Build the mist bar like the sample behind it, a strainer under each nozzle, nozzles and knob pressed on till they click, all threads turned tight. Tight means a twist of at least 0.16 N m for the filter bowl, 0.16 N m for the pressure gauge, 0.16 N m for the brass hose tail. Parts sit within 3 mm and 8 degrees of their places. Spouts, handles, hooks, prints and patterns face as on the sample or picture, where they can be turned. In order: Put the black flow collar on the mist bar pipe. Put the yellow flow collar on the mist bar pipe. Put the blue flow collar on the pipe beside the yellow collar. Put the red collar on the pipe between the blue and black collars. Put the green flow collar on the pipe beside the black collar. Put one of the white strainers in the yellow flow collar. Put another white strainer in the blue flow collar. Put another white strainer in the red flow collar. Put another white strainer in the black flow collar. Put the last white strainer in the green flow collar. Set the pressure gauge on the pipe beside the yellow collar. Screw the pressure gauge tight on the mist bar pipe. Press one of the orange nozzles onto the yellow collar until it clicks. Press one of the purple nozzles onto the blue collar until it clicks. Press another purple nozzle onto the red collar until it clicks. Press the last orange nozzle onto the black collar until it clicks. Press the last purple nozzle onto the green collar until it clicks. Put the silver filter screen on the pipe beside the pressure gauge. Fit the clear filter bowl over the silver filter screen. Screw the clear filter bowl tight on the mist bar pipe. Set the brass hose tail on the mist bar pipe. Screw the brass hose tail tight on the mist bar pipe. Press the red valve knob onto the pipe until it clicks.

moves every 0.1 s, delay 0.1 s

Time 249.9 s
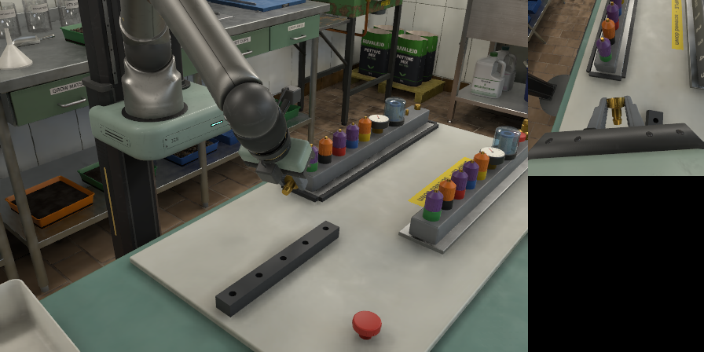C529 R513611460530584545589492455028e444517494

R526477533482498500500
R528485534482498500500
R529490535481498501500
R529494537481498501500
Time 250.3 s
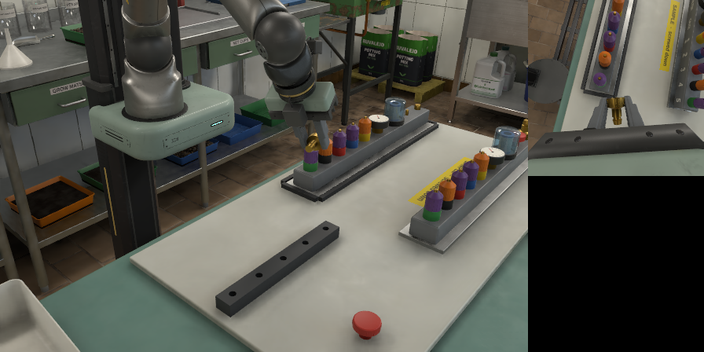C529 R523604474529593523590481461028e448503514

R529496537482498502500
R529497536482498502500
R530498536482498503500
R530498537481498504500
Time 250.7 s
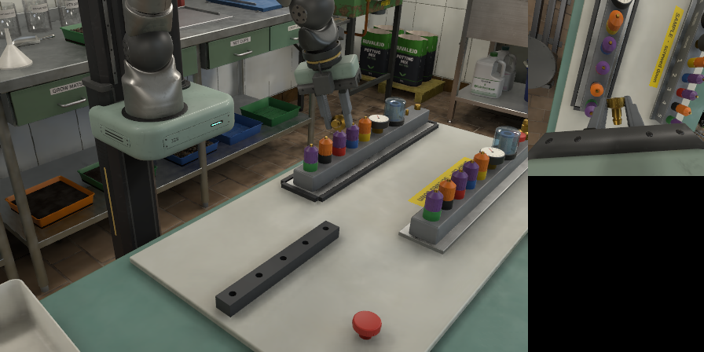C529 R536602490527596497592474470028e454497531

R530498537481498504500
R530498537482498504500
R530499537482498504500
R530499537482498505500
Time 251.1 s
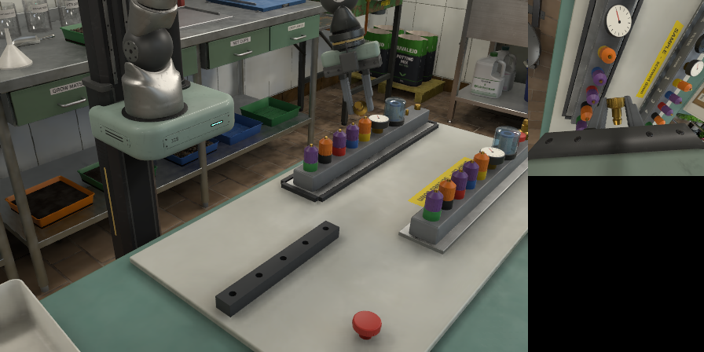C529 R551601509521592468594472482028e465497545

R530498537482499505500
R530498536482499506500
R530498537482499506500
R530498537482499507500
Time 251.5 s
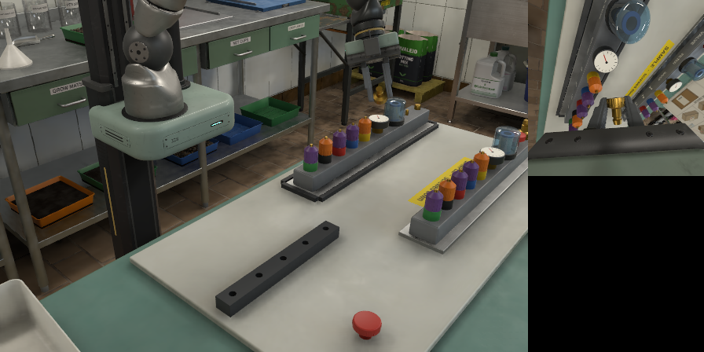C529 R562600523515583447597476490028e479504557

R530499537483499507500
R530500537483499507500
R529499537483500508500
R529501537483500508500
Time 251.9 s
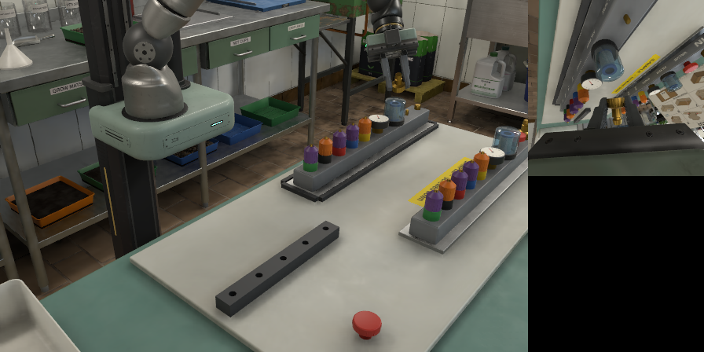C529 R575600540508568427599484497028e495518570

R530505536483500508500
R530511536484500508500
R529519534485500508500
R521530526489501506500
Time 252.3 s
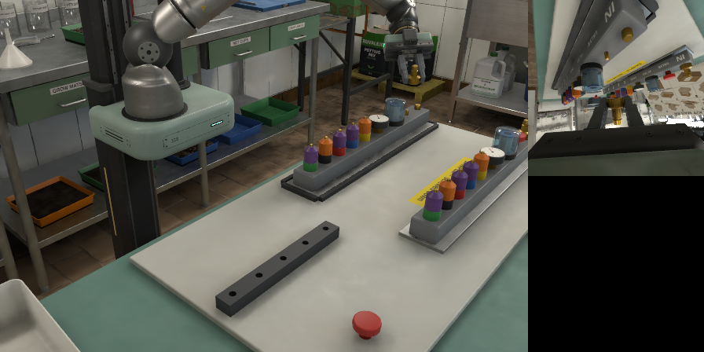C529 R588603557500548412600496498028e509544586

R513537516494500503500
R506530506497500501500
R501518501
R500509499
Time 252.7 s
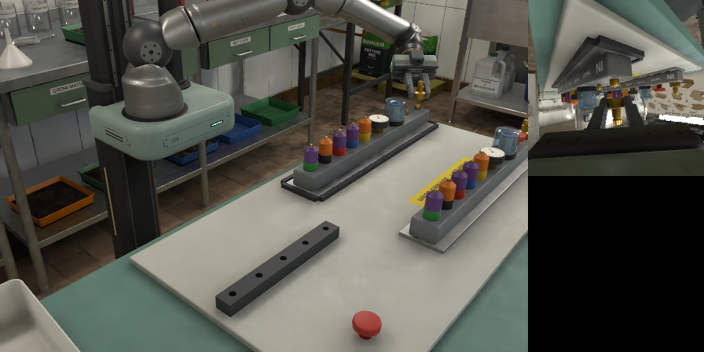C529 R593617563498539408600500497028e514561590

hold
hold
hold
hold
R500502500
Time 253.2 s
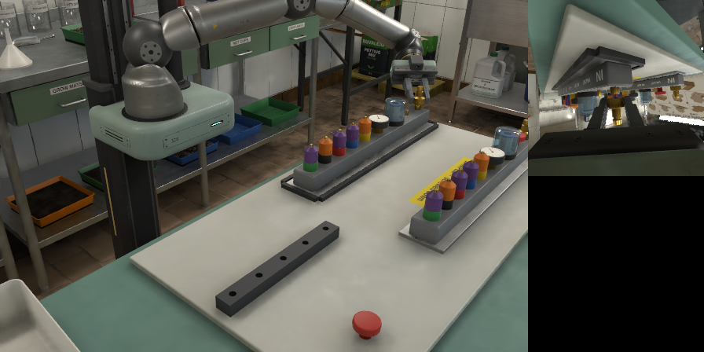C529 R593618563498540408600500498028e514561590

R500503500
R500505500
R500505500
R500505500
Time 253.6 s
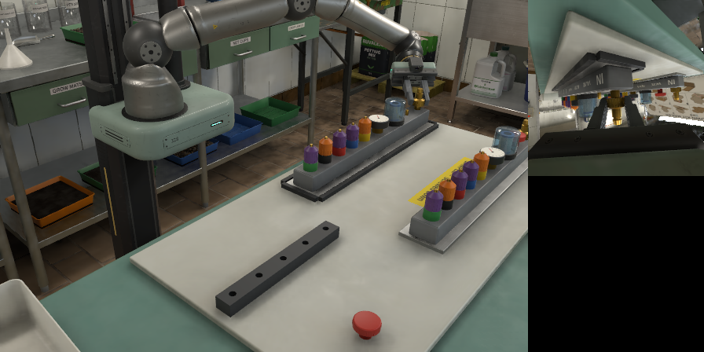C529 R593620563498540408600500498028e514562590

R500505500
R500504500
hold
hold
R500500500
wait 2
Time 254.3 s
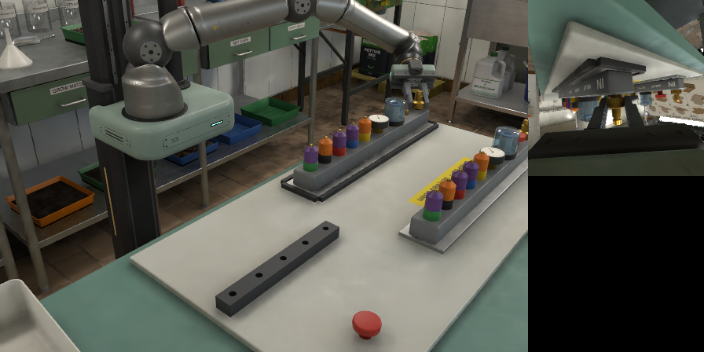C529 R593621563498540408600500498028e515563591

hold
R500500500500500500510
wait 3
R500499500
R500492500
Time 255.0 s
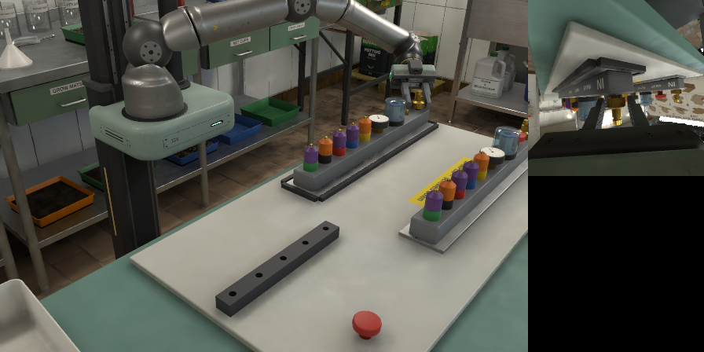C529 R592621563498540408600500498038e515563591

R500483499
R500473499
R500470500501500500500
R500479500505499501500
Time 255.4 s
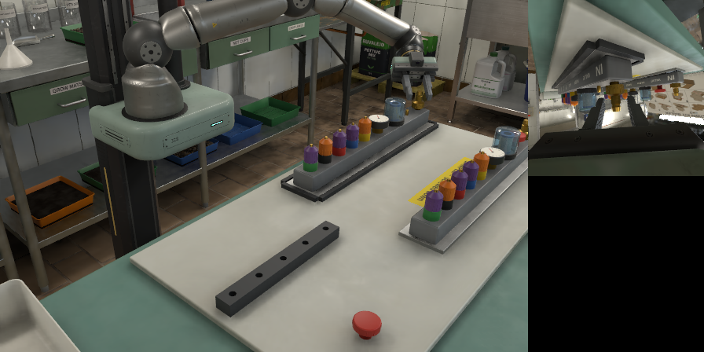C529 R593612563498540408600500498038e513556590

R500492500509498502500
R500498500510499503500
R500499500511499502500
R501499500514498502500
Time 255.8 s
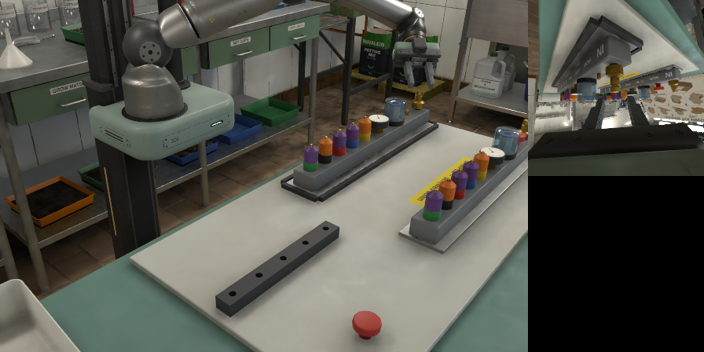C529 R593608563498553415600504500038e512549586

R500498499516497503500
R500499500517497504500
R500499501517497503500
R500498500517496502500
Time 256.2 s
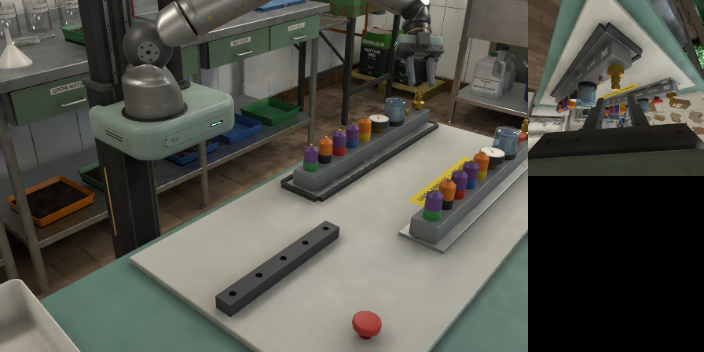C529 R593607563498570429600508505038e510541578

R500497500517496502500
R500498500517496502500
R500499500518496502500
R500498500518496502500
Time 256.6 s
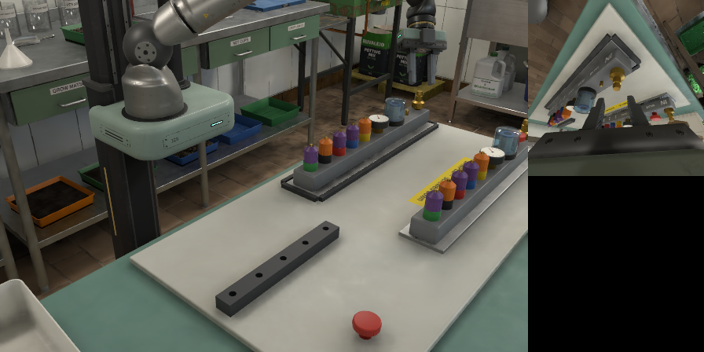C529 R593606563499588452598509515038e508535567

R500499501517496502500
R500499502517495501500
R500499501517495500500
R500499500517495500500
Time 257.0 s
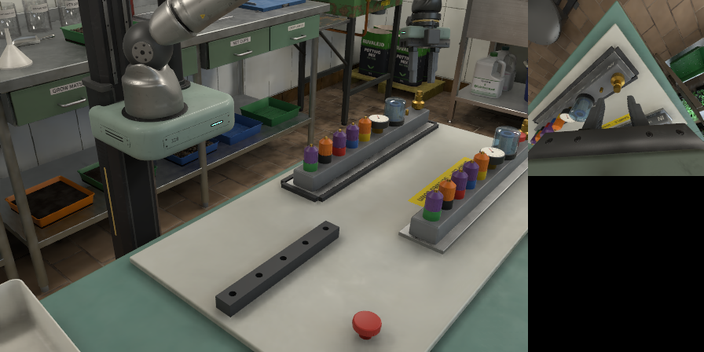C529 R593606564500596474597507523038e506531557

R500500502517495500500
R500501502515496500500
R500502502511497500500
R500507502506499500500
